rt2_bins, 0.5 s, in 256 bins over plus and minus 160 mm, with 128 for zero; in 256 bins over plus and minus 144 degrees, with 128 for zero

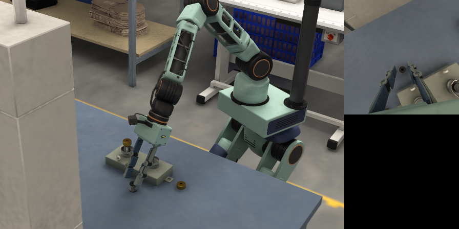R 661 168 57, 48 6 -88, 13 -99 0, 38. Base. Camera 1388 1325 1068, -52 -69 -50, -81 58 3

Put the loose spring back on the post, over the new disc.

0 127 129 114 128 128 128 185 128 128 128
